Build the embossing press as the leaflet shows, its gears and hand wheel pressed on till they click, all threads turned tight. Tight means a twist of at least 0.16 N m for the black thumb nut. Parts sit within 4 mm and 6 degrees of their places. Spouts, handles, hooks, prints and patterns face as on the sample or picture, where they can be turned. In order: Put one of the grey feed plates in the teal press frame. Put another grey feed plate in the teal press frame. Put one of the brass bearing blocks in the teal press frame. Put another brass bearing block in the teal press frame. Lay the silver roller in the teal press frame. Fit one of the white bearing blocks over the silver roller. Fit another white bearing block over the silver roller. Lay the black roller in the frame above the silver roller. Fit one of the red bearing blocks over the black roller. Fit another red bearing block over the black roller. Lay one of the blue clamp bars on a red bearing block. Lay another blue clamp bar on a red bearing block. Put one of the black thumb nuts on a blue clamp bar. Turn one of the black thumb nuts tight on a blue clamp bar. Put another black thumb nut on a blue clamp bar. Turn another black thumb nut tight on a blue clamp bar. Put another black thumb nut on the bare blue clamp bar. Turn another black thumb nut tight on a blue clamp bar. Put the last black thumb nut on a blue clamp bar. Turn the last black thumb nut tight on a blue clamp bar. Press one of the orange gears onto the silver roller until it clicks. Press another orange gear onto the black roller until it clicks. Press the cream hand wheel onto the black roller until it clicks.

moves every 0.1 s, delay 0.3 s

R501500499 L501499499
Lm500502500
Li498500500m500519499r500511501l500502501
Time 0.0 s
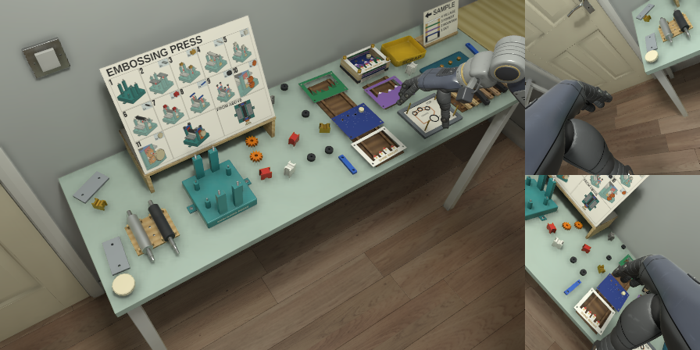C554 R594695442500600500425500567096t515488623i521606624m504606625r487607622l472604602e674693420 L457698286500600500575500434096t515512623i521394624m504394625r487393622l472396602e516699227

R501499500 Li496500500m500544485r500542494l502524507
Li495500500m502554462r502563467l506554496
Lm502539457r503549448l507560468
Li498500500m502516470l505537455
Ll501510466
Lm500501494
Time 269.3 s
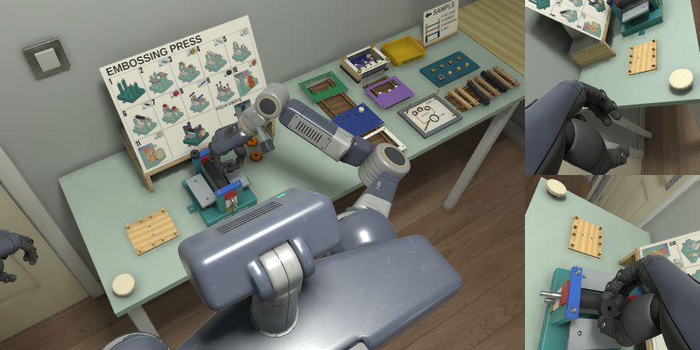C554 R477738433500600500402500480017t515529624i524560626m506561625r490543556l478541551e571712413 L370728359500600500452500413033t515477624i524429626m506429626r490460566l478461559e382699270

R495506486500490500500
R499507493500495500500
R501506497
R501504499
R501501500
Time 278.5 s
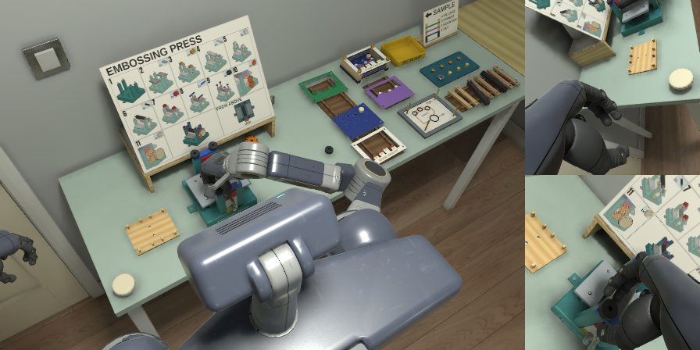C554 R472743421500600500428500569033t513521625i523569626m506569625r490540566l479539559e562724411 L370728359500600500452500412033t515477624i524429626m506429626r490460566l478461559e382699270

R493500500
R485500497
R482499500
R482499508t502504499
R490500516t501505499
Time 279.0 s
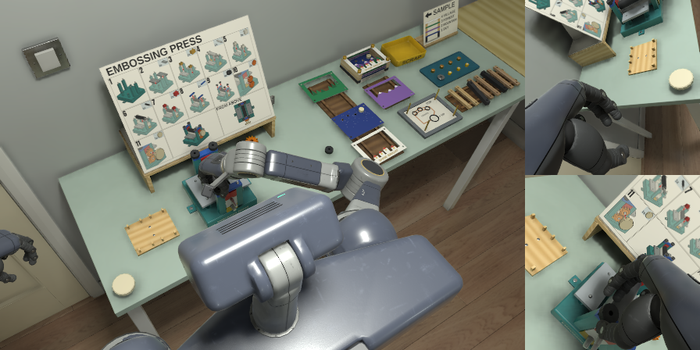C554 R470743421500600500428500569033t514521625i523569626m506569625r490540566l479539559e561724412 L370728359500600500452500413033t515477624i524429626m506429626r490460566l478461559e382699270

R500500520t500505499
R511500518t498503500e512498499
R520500511
R522499500t497499500
R519499490t498496500
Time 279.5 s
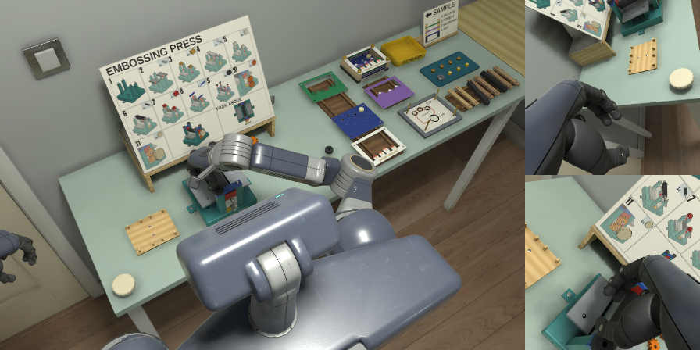C554 R464743427500600500428500569028t517526624i523569626m506569625r490540566l479539559e555722414 L369728359500600500452500412033t515477624i524429626m506429626r490460566l478461559e382699270

R512500483
R502500479t500495501
R498500482t502495501
R499499488t505496501
R502499495t504499500
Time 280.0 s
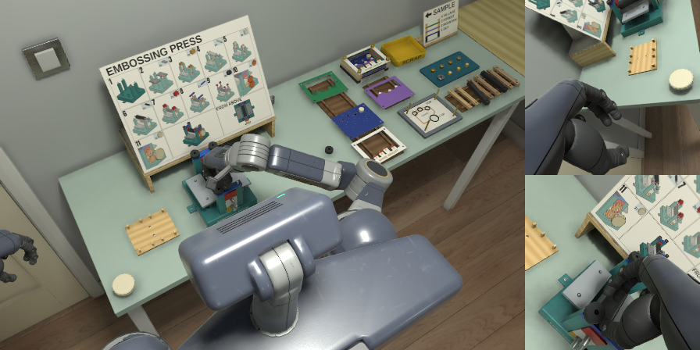C554 R472743425500600501428499570027t512527623i523569626m506569625r490540566l479539559e563724411 L370728360500600500452500413033t515477624i524429626m506429626r490460566l478461559e382699270

Rt501501500
hold
hold
R501499499500496500500
R501499499500478500500e513499496
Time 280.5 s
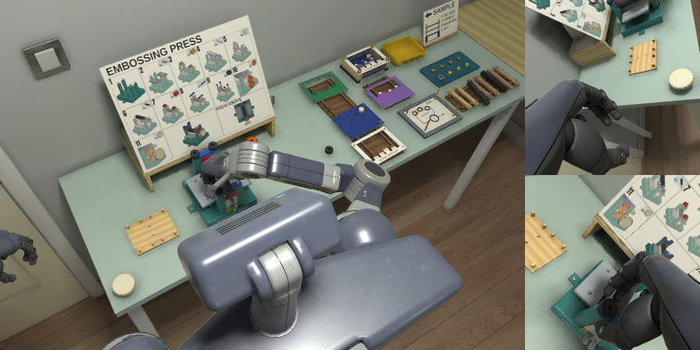C554 R472743421500600500428500569031t515523624i523569626m506569625r490540566l479539559e562724411 L370728359500600500452500412033t515477624i524429626m506429626r490460566l478461559e382699270

R501499499500458500500e522490497
R501499500500451501500e524474503
R502499500500452501500e512475506
R502499501500451501500
R500499500499449501500
